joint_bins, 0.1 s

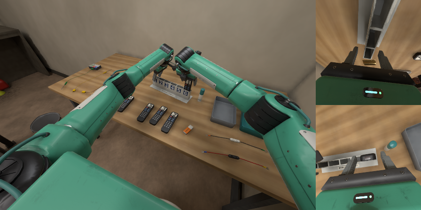R joints 86 -8 -79 52 -130 87 -107, 776 111 137, 50 -12 -86, -24 -97 0, 70. L joints 79 17 -58 35 -140 96 -92, 839 351 74, 8 33 -94, -97 23 0, 60. Torso joints 544. Camera 134 35 539, 66 29 -70, 40 -92 0

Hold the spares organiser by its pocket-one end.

128 133 131 139 128 135 131 163 132 134 119 139 139 134 134 139 133
